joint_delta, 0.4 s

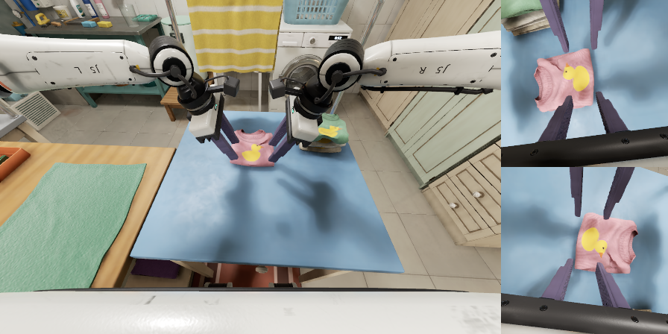R joints 109 36 -109 105 -79 58 -21, 484 -67 873, 17 30 -94, 99 -7 15, 46. L joints 104 33 -104 101 -79 62 -27, 492 50 874, 15 -32 -94, -99 2 -16, 47. Torso joints 267. Base. Head 0 52. Camera 145 0 1228, 61 0 -79, 0 -100 0

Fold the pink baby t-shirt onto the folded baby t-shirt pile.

R493496471511473453516500 L485505482505483466499500 B500500500
